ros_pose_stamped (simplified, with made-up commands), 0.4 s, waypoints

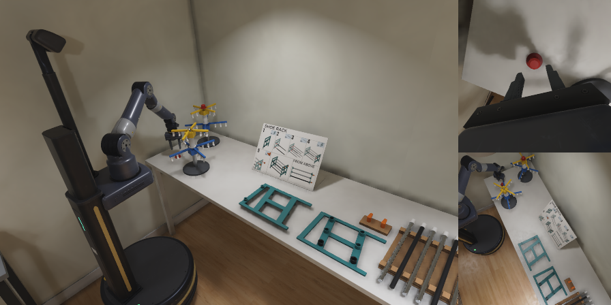R 560 195 80, 0 1 -100, 68 -74 0, 48. Base. Camera -517 -1253 960, 66 58 -48, 62 -78 -10
pose: {position: {x: 0.5599, y: 0.1951, z: 0.0801}, orientation: {x: -0.932, y: -0.364, z: -0.003, w: 0.002}}
gripper: {position: 0.0478}
base: {forward: 0.0000, left: 0.0000, turn_left: 0.000}

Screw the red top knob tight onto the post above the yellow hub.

pose: {position: {x: 0.5603, y: 0.1966, z: 0.0215}, orientation: {x: -0.936, y: -0.352, z: -0.001, w: -0.004}}
